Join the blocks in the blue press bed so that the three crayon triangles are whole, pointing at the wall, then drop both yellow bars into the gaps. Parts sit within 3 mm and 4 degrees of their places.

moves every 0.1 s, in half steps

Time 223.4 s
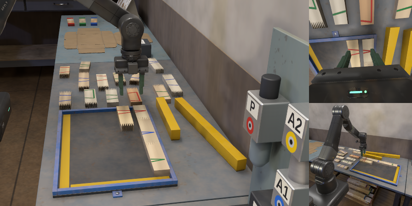C524 R486636570500600500598500519057e417516570

R536496612500498500500
R536498612500496500500
R536498612
R537496610
R535496610502498498500
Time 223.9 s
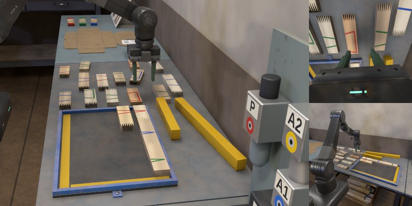C524 R496635598500600499598500521057e421525585

R535496610
R537496610502498500500
R537498610500498500500
R537498610500498498500
R535496610502496498500
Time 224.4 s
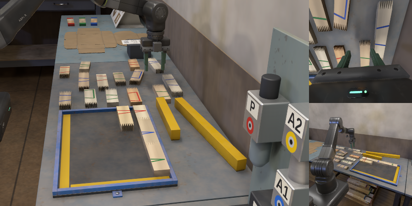C524 R507635631500600499597500523057e426540601

R532496600
R529498587
R523496565
R514496543
R507496520500498500500
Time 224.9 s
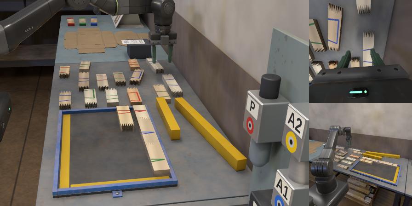C524 R514634652500600500597500524057e431560612

hold
hold
hold
hold
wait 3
B500503500
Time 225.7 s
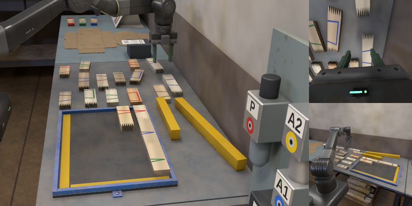C524 R514634653500600500597500525057e431561613

B500514500
B500529499
B501543499
B501552499
B502558499
